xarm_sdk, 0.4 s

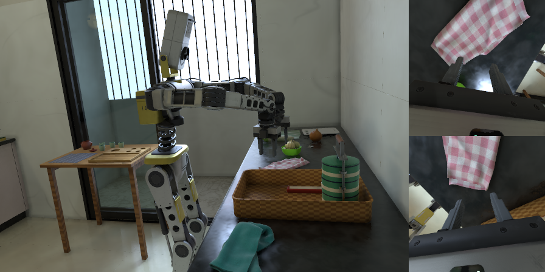R 492 -97 105, -2 5 -100, 94 -34 -3, 52. L 536 61 114, 2 -4 -100, -100 5 -2, 52. Base. Camera 605 -1472 495, -27 94 -21, 96 26 -9
right.set_servo_cartesian([492.1, -97.4, 104.6, -178.1, -2.2, 69.9])
right.set_gripper_position(402)
left.set_servo_cartesian([536.2, 61.5, 114.2, -178.8, -2.3, -92.7])
left.set_gripper_position(405)
base.move(0.0, 0.0, 0.0)

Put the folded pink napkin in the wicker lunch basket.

right.set_servo_cartesian([503.4, -98.5, 91.9, -177.1, -8.0, 102.0])
left.set_servo_cartesian([493.0, 12.8, 96.5, -178.1, -7.6, -67.8])
